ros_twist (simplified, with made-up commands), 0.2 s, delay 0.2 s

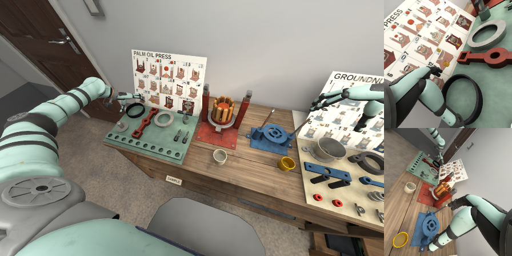R 466 -253 294, -1 0 -100, 50 87 0, 81, tips 13 -10 103, 18 89 104, 3 90 105. L 542 534 53, 0 0 -100, -86 50 0, 81, tips 11 30 90, 17 -109 90, 4 -107 93. Base. Head 18 46. Camera 150 25 569, 54 21 -81, 30 -95 -5

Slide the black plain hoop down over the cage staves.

right_twist: {linear: {x: 0.000, y: 0.000, z: 0.000}, angular: {x: 0.00, y: 0.00, z: 0.00}}
right_gripper: {position: 0.081}
right_thumb: {thumb_x: 0.000, thumb_y: 0.000, thumb_z: 0.000}
right_index: {index_x: 0.000, index_y: 0.000, index_z: 0.000}
right_middle: {middle_x: 0.000, middle_y: 0.000, middle_z: 0.000}
left_twist: {linear: {x: 0.000, y: 0.001, z: -0.073}, angular: {x: 0.00, y: 0.00, z: 0.00}}
left_gripper: {position: 0.081}
left_thumb: {thumb_x: -0.004, thumb_y: -0.012, thumb_z: 0.010}
left_index: {index_x: -0.004, index_y: 0.012, index_z: 0.008}
left_middle: {middle_x: -0.001, middle_y: 0.009, middle_z: 0.005}
cmd_vel: {linear: {x: 0.000, y: 0.000}, angular: {z: 0.00}}
head: {pan: 0.00, tilt: 0.00}
